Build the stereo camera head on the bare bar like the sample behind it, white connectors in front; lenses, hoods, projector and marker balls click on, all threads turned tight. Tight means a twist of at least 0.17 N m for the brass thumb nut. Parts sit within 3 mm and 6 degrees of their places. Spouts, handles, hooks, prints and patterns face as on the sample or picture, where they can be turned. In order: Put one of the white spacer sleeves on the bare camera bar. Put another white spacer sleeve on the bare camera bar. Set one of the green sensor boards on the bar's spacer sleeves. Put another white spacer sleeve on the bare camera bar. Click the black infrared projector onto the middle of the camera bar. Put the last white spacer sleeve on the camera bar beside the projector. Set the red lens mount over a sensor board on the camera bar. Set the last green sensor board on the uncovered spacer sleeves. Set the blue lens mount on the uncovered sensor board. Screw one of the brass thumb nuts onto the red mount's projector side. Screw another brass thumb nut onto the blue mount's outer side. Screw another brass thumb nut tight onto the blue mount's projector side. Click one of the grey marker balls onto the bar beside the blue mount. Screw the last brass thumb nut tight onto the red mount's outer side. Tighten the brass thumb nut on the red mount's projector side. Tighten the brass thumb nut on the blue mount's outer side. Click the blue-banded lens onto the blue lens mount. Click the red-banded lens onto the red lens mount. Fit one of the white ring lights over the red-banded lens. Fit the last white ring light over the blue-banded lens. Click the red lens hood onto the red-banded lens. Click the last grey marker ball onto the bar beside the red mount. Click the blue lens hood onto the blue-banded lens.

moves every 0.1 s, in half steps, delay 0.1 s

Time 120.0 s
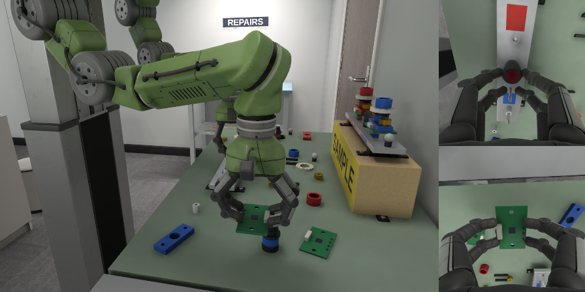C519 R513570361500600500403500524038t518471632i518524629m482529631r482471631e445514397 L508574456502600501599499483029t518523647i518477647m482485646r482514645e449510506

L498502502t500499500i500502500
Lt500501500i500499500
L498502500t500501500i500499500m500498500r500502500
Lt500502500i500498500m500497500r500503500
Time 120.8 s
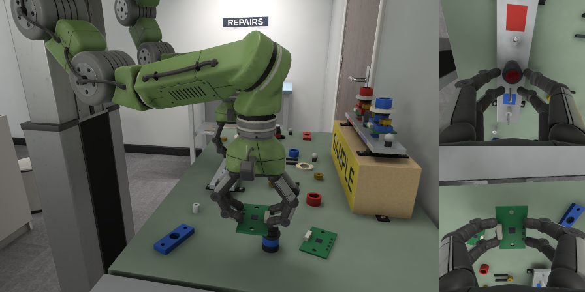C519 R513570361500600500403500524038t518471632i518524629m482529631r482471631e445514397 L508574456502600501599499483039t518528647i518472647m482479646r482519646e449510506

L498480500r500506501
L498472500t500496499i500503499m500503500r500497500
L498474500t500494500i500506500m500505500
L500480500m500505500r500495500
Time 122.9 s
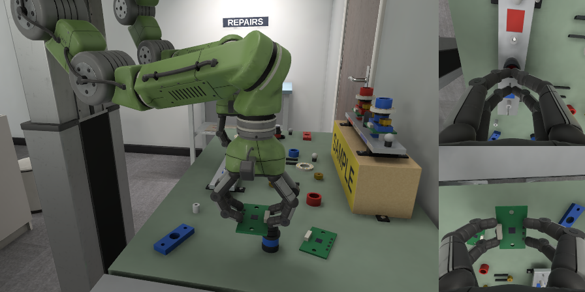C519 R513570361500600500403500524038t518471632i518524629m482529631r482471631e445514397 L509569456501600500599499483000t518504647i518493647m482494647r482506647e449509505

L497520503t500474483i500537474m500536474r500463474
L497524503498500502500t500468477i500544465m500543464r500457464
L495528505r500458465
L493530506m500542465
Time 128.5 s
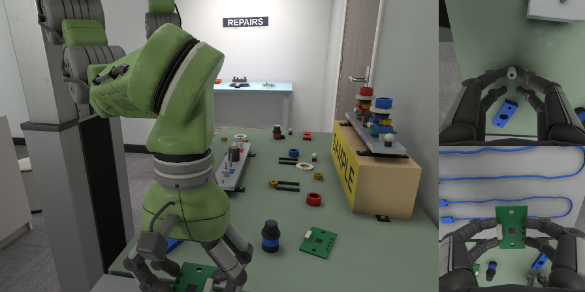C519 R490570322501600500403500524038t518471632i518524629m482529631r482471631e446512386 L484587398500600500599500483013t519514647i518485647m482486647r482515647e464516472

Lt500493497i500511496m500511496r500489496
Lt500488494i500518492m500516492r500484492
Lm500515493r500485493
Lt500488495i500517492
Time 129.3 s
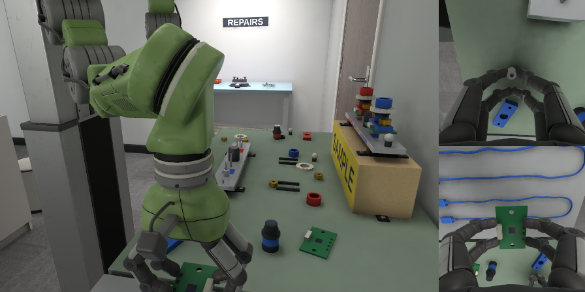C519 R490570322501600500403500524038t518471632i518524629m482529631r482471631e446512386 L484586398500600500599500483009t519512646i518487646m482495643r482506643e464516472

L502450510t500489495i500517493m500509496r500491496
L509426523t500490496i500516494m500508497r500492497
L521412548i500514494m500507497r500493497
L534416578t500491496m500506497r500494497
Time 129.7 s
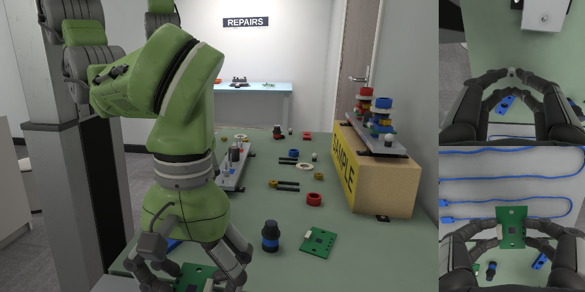C519 R490570322501600500403500524038t518471632i518524629m482529631r482471631e446512386 L486574401500600499599500483009t519512646i518487646m482494644r482506644e464514474

L543440601t500492497i500513495m500505498r500495498
L550468614i500512495r500496498
L553488617t499493497i500511496m500504498e479488570
Re500496500 L553496615i500510496r500497499e473484563
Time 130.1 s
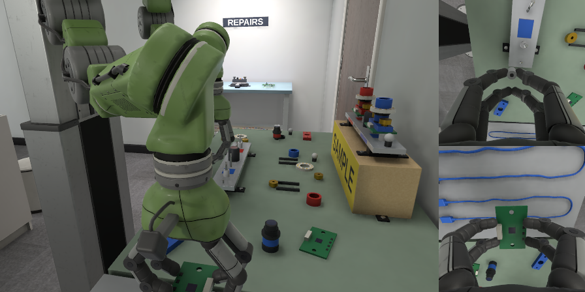C519 R490570323500600500403500524038t518471632i518524629m482529631r482471631e446511386 L497563425500600499599500483010t519513646i518487646m482494644r482507644e460511493

L546502604m500503499
L536508588t500493497
L523514558
L513518532
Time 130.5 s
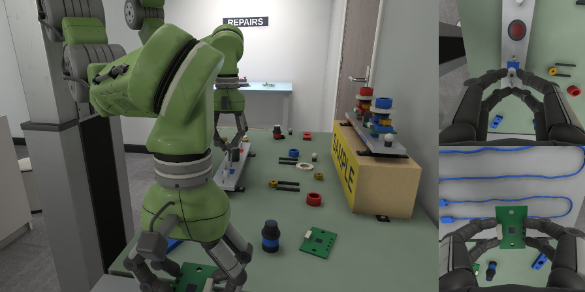C519 R490570322501600500403500524038t518471632i518524629m482529631r482471631e446511386 L505564442500600499599500483010t518513646i518487646m482494644r482507644e456509500

L505512513
hold
L498500502
hold
hold
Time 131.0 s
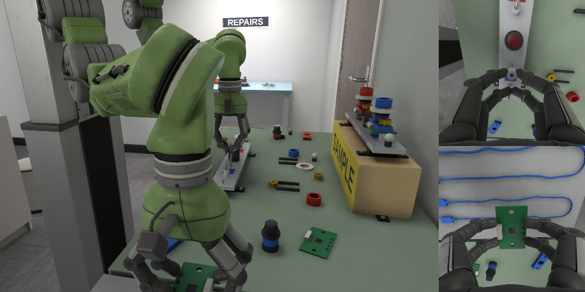C519 R490570322500600500403500524038t518471632i518524629m482529631r482471631e446511386 L506566444500600500599500483010t518513646i518487646m482494644r482507644e455510501

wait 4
L498502500
L498504498502500498500
L498508500
L498512502
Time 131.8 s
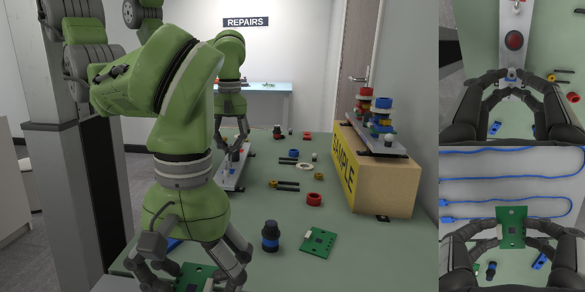C519 R490570322500600500403500524038t518471632i518524629m482529631r482471631e446511386 L506567444501600500599499483010t518513646i518487646m482494644r482507644e455510501

L498512502i499509497
L498510502
hold
L498502502i499510497r500497499
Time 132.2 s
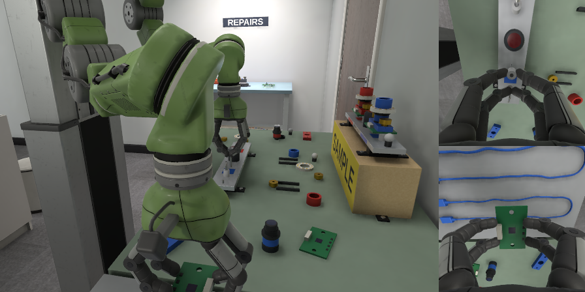C519 R490570322501600500403500524038t518471632i518524629m482529631r482471631e446511386 L506570444501600501599499483010t518512646i518486646m482494644r482507644e455511502

Li499510496
hold
Lt500494498i499510496m500503499
L498506502i499509497
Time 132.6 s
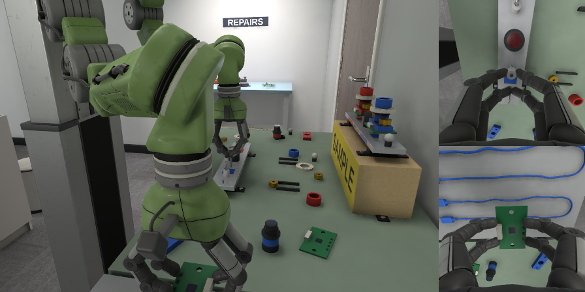C519 R490570322501600500403500524038t518471632i518524629m482529631r482471631e446511386 L506570444501600501599499483010t518512646i518486646m482494644r482507644e455511502

L498514502i499509497
L498520500i499509497m500502499r500498499
L498524500i498508497
L498528502t501495498i498508497m500501500r500499500
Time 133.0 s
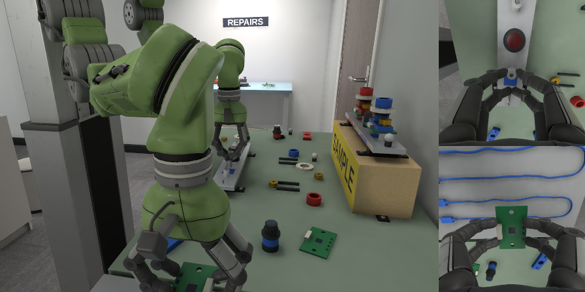C519 R490570322501600500403500524038t518471632i518524629m482529631r482471631e446511386 L506573444501600501599499483010t518513647i518486647m482494644r482507644e455512501

L498524502i498507497
L498518502t500495498i498507497
R499498504 L498512502t500496498i499505498m500501499r500499499
R500498508 L498508502t500499500i500502500m500500499r500499500
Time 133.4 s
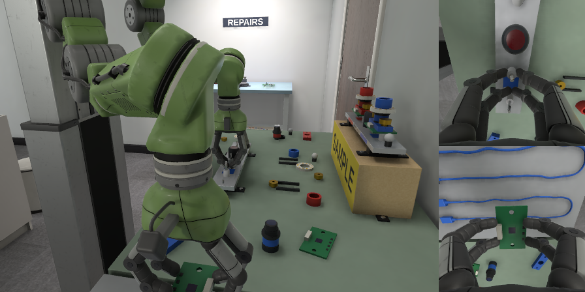C519 R490570322501600500403500524038t518471632i518524629m482529631r482471631e446511386 L506578444501600501599499483011t519513647i518486646m482493645r482507645e455514502

R502498518 Lt500501500i500499500m500499500r500501500
R508498543 Lt500501500i500499500m500499500r500502500
R514498573 Lt500502500i500498500m500498500r500503500
R520498596 Lt500503500i500498500m500497500r500503500
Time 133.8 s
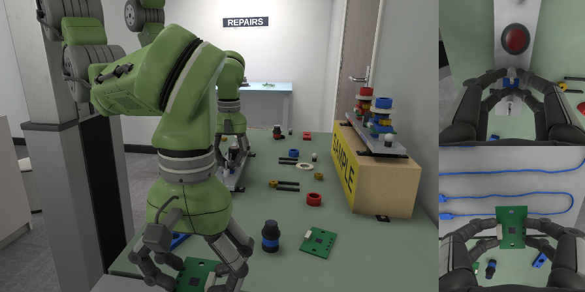C519 R491570329500600500403500524038t518471632i518524629m482529631r482471631e444512391 L506579444501600501599499483014t519514647i518484647m482492644r482508645e455514502

R522498608 L498494502t500505500i500495500m500492501r500507501
R521498602 L498478502i500496500m500491502r500508502
R517498584 L498458502m500492502r500507502
R510500555 L498440500m500495501r500505501
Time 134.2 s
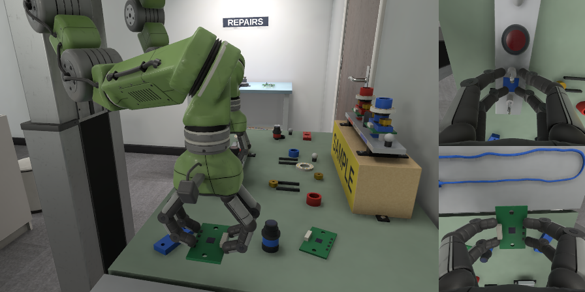C519 R496569350500600499403500523038t518471632i518524629m482529631r482471631e437513401 L506576444501600500599499483023t519519647i518480647m482484646r482516646e454513502

R505502530 L500434498
L498456498m500498500r500502500
L498484500
R500498500
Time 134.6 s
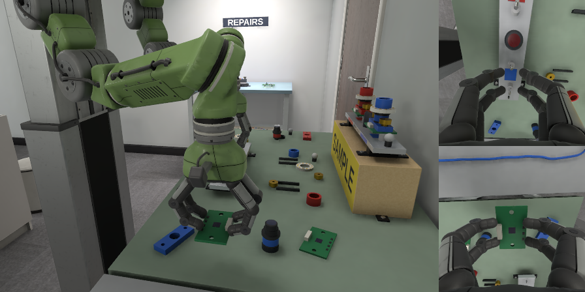C519 R497570355500600500403500524038t518471632i518524629m482529631r482471631e436513402 L506565444501600500599499483024t519519647i518480647m482481646r482519646e455510502

hold
hold
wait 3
L500500500
hold
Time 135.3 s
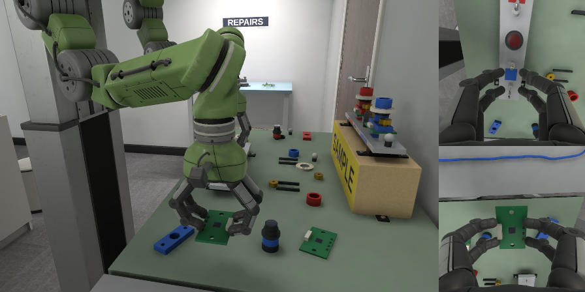C519 R497570355500600500403500524038t518471632i518524629m482529631r482471631e436513402 L506565444501600501599499483024t519519647i518480647m482480646r482520647e455510501

hold
L498500502
B500503500
B498514500
B496528500
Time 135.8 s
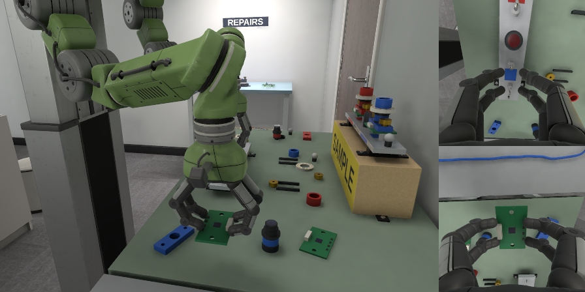C519 R497570356501600501403500524038t518471632i518524629m482529631r482471631e436513404 L506565444501600501599499483024t519519647i518480647m482480646r482520647e455510503

B494541501
B493550501
B492554501
B492553501
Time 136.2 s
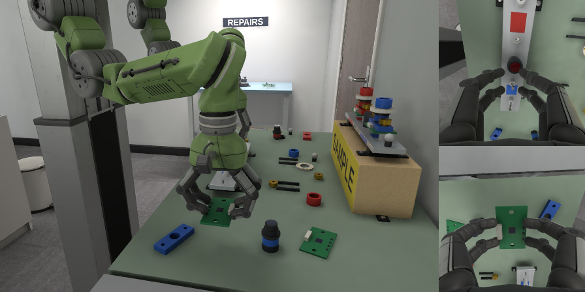C519 R499570371500600501403500523038t518471632i518524629m482529631r482471631e437513418 L507565459501600501599499483024t519519647i518480647m482480646r482520647e456510518

B493545501
B495533501
B497518501
hold
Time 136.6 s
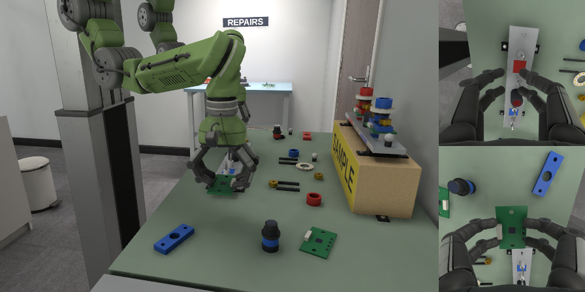C519 R501569393500600499403501523038t518471632i518524629m482529631r482471631e439513438 L509565482501600500599499483024t519519647i518480647m482480646r482520647e457510537

hold
hold
hold
hold
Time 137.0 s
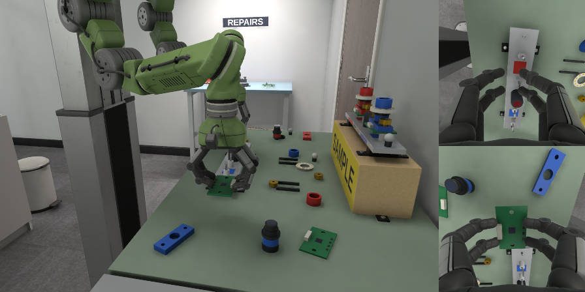C519 R501570392501600501403500523038t518471632i518524629m482529631r482471631e439513439 L509565480501600501599499483024t519519647i518480647m482480646r482520647e457510538

hold
hold
hold
hold
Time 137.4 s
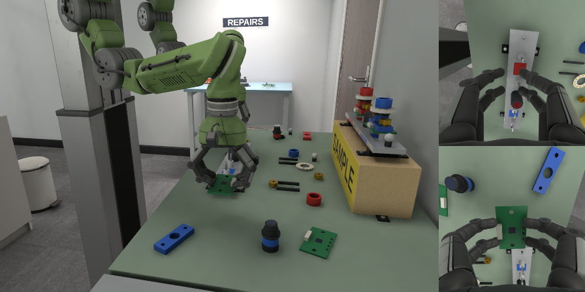C519 R501570393500600500403500523038t518471632i518524629m482529631r482471631e439513439 L509565482501600500599499483024t519519647i518480647m482480646r482520647e457510539

R502492500500506500500 L502500500t500502500i500498500m500498500r500502500
R509482504500516500500 L508500507t500508500i500493500m500493500r500507500
R525482513500536500500 L525498521
R541488520500558500500 L543498536500502500500
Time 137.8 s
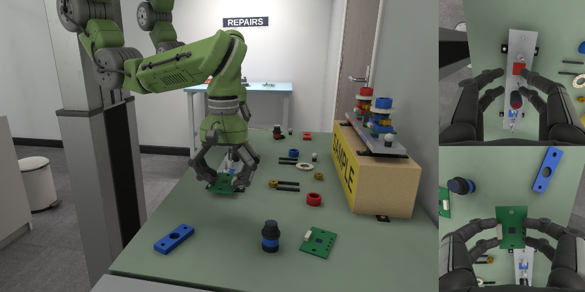C519 R502568393500600500404500528038t518471632i518524629m482529631r482471631e440513439 L510566482501600501599499483029t519522647i518478647m482478646r482522647e457510538

R549494526500578500500 L562500548
R550498532500592500500 L576500557500502500500
R545500535500596500500 L583500561500502500500
R539498538500596498500 L586500563502504500500
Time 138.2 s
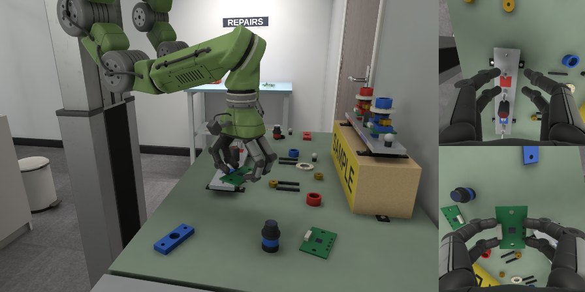C519 R513567399500600500439500579038t518471632i518524629m482529631r482471631e446516435 L524565493500600500598500482038t519527647i518473647m482473646r482527647e461509535

R528498543500598498500 L586498563502504498500
R521498547502598500500 L586500565
R510498547502598500500 L586506565500502498500
R505498550500598500500 L586514565500504500500
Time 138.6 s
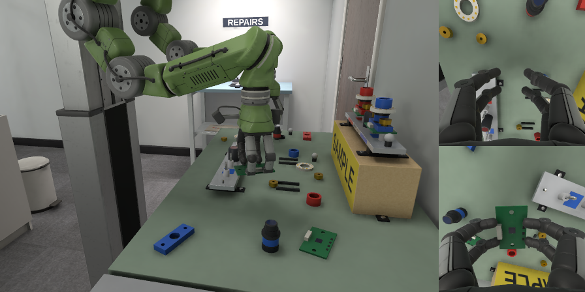C519 R518567407500600499497501600038t518471632i518524629m482529631r482471631e448518436 L541566504500600500598500480038t519527647i518473647m482473646r482527647e469509532

R495500552500598500500 L586520565
R490500556500598500500 L586526563502502498500
R480500558502596500500 L588526563502502498500
R473498561502596500500 L586526563502504498500
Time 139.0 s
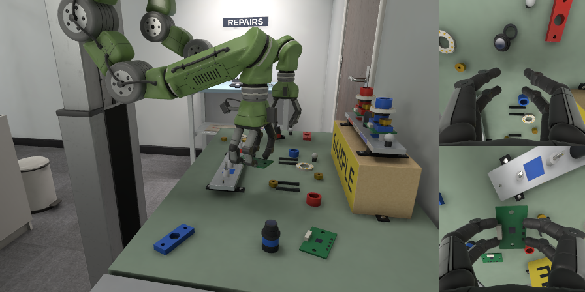C519 R518567418499600499564501577038t518471632i518524629m482529631r482471631e446521438 L559570518499600500598501478038t519527647i518473647m482473646r482527647e484508532

R463498564502598500500 L585526561
R457500565502596500500 L580526558500502498500
R454504561502586502500 L568524548500502498500
R458506552502572502500 L551522538502502498500
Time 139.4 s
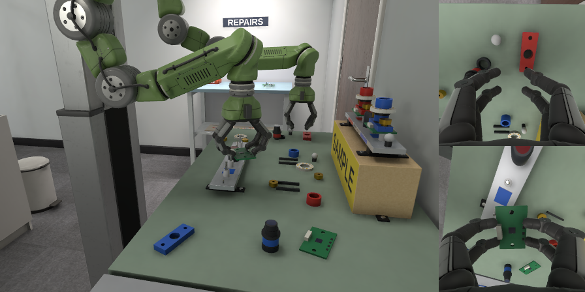C519 R511567432500600500599500516038t518471632i518524629m482529631r482471631e437524440 L578576531499600500597501476038t519527647i518473647m482473646r482527647e502505534

R469516534500548500500 L531516522
R481522516500524500500 L514508509
R491516506502510500500
hold
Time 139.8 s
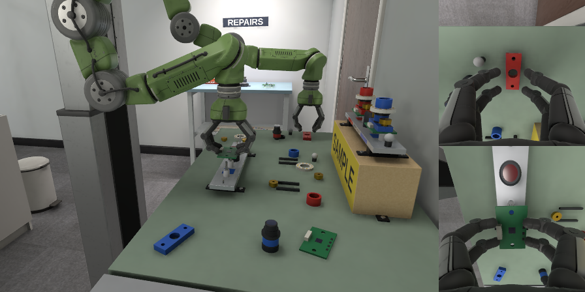C519 R505570440499600500598501479038t518471632i518524629m482529631r482471631e430526439 L586580537499600500597501475038t519527647i518473647m482473646r482527647e510503536

L498498498
hold
hold
hold
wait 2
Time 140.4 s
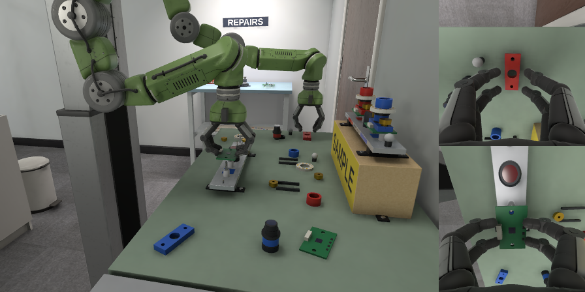C519 R505571440500600501597501477038t518471632i518524629m482529631r482471631e430526439 L586580537500600500597500475038t519527647i518473647m482473646r482527647e510503536

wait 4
R498500500 L498502498
R498500500502498500500 L498510500
R498502500503498497500 L498520500500502498500
R496502501503500497500 L498526500t500497500i500503500m500502500r500497500
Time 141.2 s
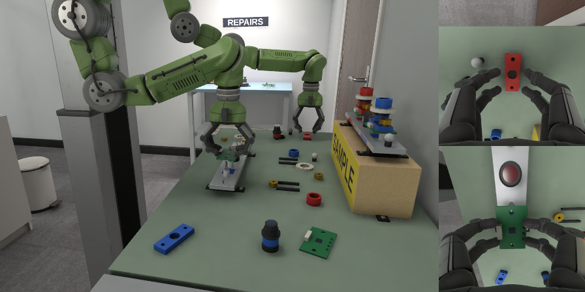C519 R505571440500600502598500478038t518471632i518524629m482529631r482471631e430526440 L586583537500600500597500475038t519527647i518473647m482473646r482527647e510504536

R496506501 L498524500t500495500i500506500m500505500r500495500
R498510500 L500514500t500495500r500495500
R498510500 L498506498500500500500t500495500i500506500m500505500r500495500
R498508498 Lt500495500i500502500m500505500r500495500
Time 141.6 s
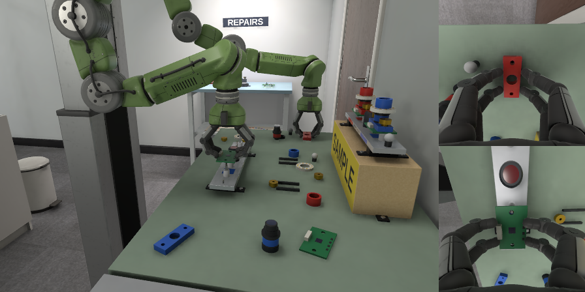C519 R504573440501600503598500478038t518471632i518524629m482529631r482471631e429527440 L586586537500600500597500474028t519522647i518478647m482477647r482522647e511505536

R498504498 Lt500497499i500505498m500503499r500496499
Lt500492497i500513495m500511496r500489496
R500500500 L498500500t499488495i500520492m500518493r500482493
Lt500486494i500521492m500520492r500480492
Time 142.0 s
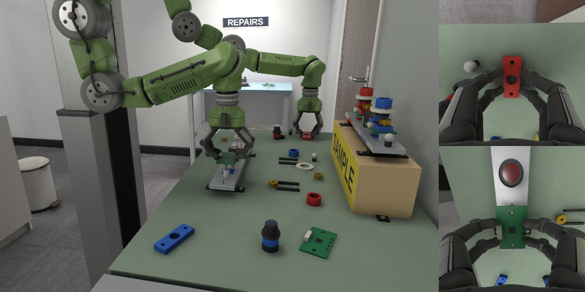C519 R505573440501600503598500478038t518471632i518524629m482529631r482471631e429527440 L586587537500600500597500474026t519521646i518479646m482479646r482521646e511505536

R498500500 Lt500487495m500519493
Lr500481493
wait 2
R498504498
R498510498
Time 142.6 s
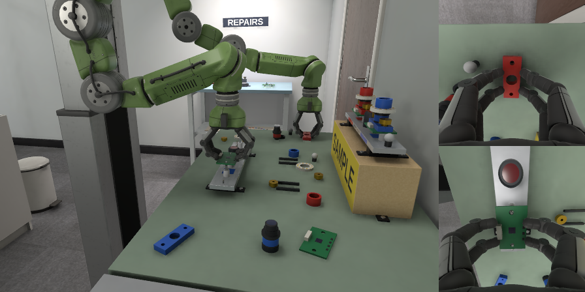C519 R505574440501600503598500478038t518471632i518524629m482529631r482471631e428527440 L586587537500600500597500474025t519520646i518479646m482479646r482520646e511505536

R498514500
R498516500
R498514500
R498510498m500497499r500503499
